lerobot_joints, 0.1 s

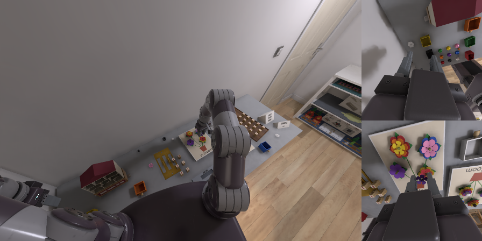R joints 18 44 30 78 1 29 -33, 473 -317 99, -1 1 -100, 25 -97 -2, 29. L joints 54 -5 36 108 0 41 -70, 239 432 292, 1 0 -100, -28 -96 0, 48. Torso joints 814. Base. Head -17 50. Camera 16 -23 866, 62 -19 -76, -30 -96 0
{"right_j1.pos": 17.6, "right_j2.pos": 43.8, "right_j3.pos": 29.7, "right_j4.pos": 77.5, "right_j5.pos": 1.3, "right_j6.pos": 29.5, "right_j7.pos": -33.4, "right_grip.pos": 31, "left_j1.pos": 54.0, "left_j2.pos": -5.5, "left_j3.pos": 35.7, "left_j4.pos": 108.2, "left_j5.pos": 0.4, "left_j6.pos": 41.3, "left_j7.pos": -70.4, "left_grip.pos": 51, "t1.pos": 813.9, "forward.pos": 0.0, "left.pos": 0.0, "turn_left.pos": 0.0, "pan.pos": -17.2, "tilt.pos": 49.8}

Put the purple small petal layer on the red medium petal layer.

{"right_j1.pos": 19.0, "right_j2.pos": 44.8, "right_j3.pos": 29.4, "right_j4.pos": 76.7, "right_j5.pos": 0.3, "right_j6.pos": 29.7, "right_j7.pos": -33.2, "right_grip.pos": 29, "left_j1.pos": 54.0, "left_j2.pos": -5.5, "left_j3.pos": 35.7, "left_j4.pos": 108.2, "left_j5.pos": 0.3, "left_j6.pos": 41.3, "left_j7.pos": -70.3, "left_grip.pos": 51, "t1.pos": 813.9, "forward.pos": 0.0, "left.pos": -0.1, "turn_left.pos": 0.0, "pan.pos": -17.1, "tilt.pos": 49.8}
